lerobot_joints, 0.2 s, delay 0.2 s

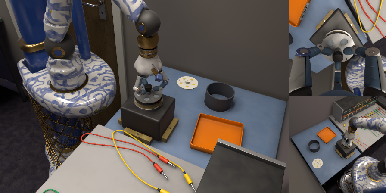R joints -56 10 -33 121 7 51 158, 386 154 935, 0 0 -100, -76 -65 0, 33, tips 0 -24 132, 21 12 133, -21 13 132. Torso joints 474. Base. Camera 921 -311 1516, -58 49 -65, 65 76 -1
{"j1.pos": -56.0, "j2.pos": 10.1, "j3.pos": -33.5, "j4.pos": 120.5, "j5.pos": 7.2, "j6.pos": 51.2, "j7.pos": 158.2, "grip.pos": 23, "thumb_x.pos": 0.0, "thumb_y.pos": -24.4, "thumb_z.pos": 132.1, "index_x.pos": 21.1, "index_y.pos": 12.2, "index_z.pos": 133.0, "middle_x.pos": -21.3, "middle_y.pos": 12.5, "middle_z.pos": 132.4, "t1.pos": 474.2, "forward.pos": 0.0, "left.pos": 0.0, "turn_left.pos": 0.0}

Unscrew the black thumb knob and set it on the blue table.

{"j1.pos": -57.1, "j2.pos": 10.2, "j3.pos": -34.6, "j4.pos": 120.5, "j5.pos": 7.5, "j6.pos": 51.2, "j7.pos": 169.2, "grip.pos": 23, "thumb_x.pos": 0.0, "thumb_y.pos": -24.1, "thumb_z.pos": 131.2, "index_x.pos": 19.6, "index_y.pos": 11.1, "index_z.pos": 132.5, "middle_x.pos": -20.3, "middle_y.pos": 12.1, "middle_z.pos": 132.4, "t1.pos": 474.2, "forward.pos": 0.0, "left.pos": 0.1, "turn_left.pos": 0.0}
